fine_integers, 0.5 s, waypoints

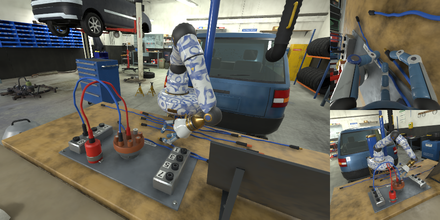R 411 81 42, -11 -77 -63, 10 62 -77, 27, tips 0 -21 146, 18 11 146, -18 11 146. Base. Camera 965 318 432, -84 -37 -39, -42 91 3
41059,8124,4173,-2161,-27856,13229,2663,0,-2149,14644,1836,1064,14617,-1829,1079,14618,0,0,0

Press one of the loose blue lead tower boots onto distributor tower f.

41045,7338,3178,-2727,-27727,13012,2695,0,-2126,14577,1850,1063,14613,-1815,1082,14582,12,3,0
